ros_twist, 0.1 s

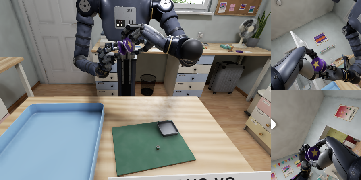R 485 4 348, 26 83 49, 75 -49 44, 48, tips 15 17 124, 23 82 128, 6 80 125, -10 43 56, -22 42 51. L 496 38 372, -26 -83 -50, 9 49 -87, 47, tips 15 -13 124, 24 -74 126, 6 -76 125, -10 -40 63, -21 -39 56. Base. Camera 1038 56 504, -85 2 -52, 0 100 4

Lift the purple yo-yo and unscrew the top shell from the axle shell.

right_twist: {linear: {x: 0.003, y: -0.004, z: 0.004}, angular: {x: -0.41, y: -1.28, z: -0.79}}
right_gripper: {position: 0.034}
right_thumb: {thumb_x: 0.000, thumb_y: 0.000, thumb_z: 0.000}
right_index: {index_x: 0.000, index_y: 0.000, index_z: 0.000}
right_middle: {middle_x: 0.000, middle_y: 0.000, middle_z: 0.000}
right_ring: {ring_x: 0.000, ring_y: 0.000, ring_z: 0.000}
right_little: {little_x: 0.000, little_y: 0.000, little_z: 0.000}
left_twist: {linear: {x: -0.004, y: 0.006, z: 0.003}, angular: {x: 0.27, y: 0.98, z: 0.56}}
left_gripper: {position: 0.033}
left_thumb: {thumb_x: 0.000, thumb_y: 0.000, thumb_z: 0.000}
left_index: {index_x: 0.000, index_y: 0.000, index_z: 0.000}
left_middle: {middle_x: 0.000, middle_y: 0.000, middle_z: 0.000}
left_ring: {ring_x: 0.000, ring_y: 0.000, ring_z: 0.000}
left_little: {little_x: 0.000, little_y: 0.000, little_z: 0.000}
cmd_vel: {linear: {x: 0.000, y: 0.000}, angular: {z: 0.00}}
